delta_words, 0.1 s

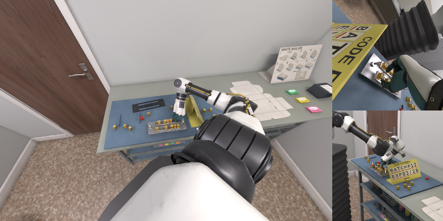R 66 623 406, -33 94 -5, 11 -2 -99, 16, tips 15 25 125, 15 68 126, 6 45 68, -10 41 62, -22 40 55. Base. Head -46 53. Camera 1548, 0 80 60, 100 0 0

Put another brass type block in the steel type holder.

R left 25 up 9 near 2 cw 5 tipright 1 close 2t500500500i500499500m500498505r500501503l500500502 B500500500
